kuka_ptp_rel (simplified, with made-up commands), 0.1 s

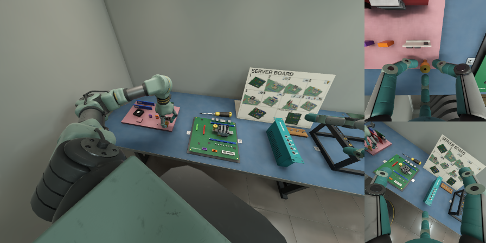R joints 78 47 -36 135 -133 106 -77, 456 -130 372, 60 54 -60, 60 -79 -11, 142, tips 0 -82 147, 71 41 147, -71 41 147. L joints 37 67 -37 115 118 -124 -134, 394 401 54, -1 -1 -100, 82 -57 0, 35, tips 0 25 146, 22 -13 146, -22 -13 147. Torso joints 362. Base. Head 38 48. Camera 87 49 575, 52 41 -75, 61 -79 0

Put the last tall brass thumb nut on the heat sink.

L: PTP_REL {A1 -0.06, A2 -0.06, A3 0.01, A4 -0.07, A5 -0.12, A6 0.05, A7 -0.08}
